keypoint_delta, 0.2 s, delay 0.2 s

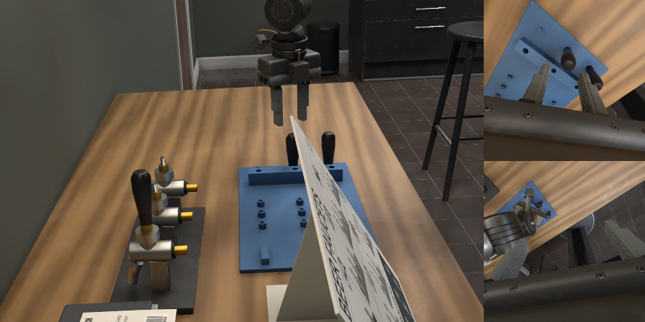R 98 41 1327, 0 100 0, 36 0 93, 110. L 72 426 1182, 0 100 -1, 89 0 45, 42. Camera 552, -2 40 92, 100 5 0

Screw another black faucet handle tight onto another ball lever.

R500500500 L503508504503501504496501499
